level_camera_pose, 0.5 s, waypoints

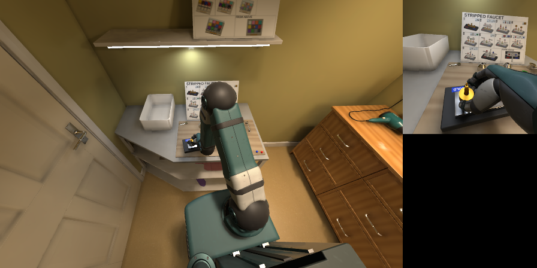R -64 753 527, -57 80 19, 30 0 95, 29, tips 15 24 124, 24 67 125, 7 68 125. Base. Head -12 52. Camera 821, 0 78 62, 100 0 0
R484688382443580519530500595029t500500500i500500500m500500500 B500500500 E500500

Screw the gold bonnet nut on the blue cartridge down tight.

R484688382443580518530500595039t500495500i500506500m500505500 B500500499
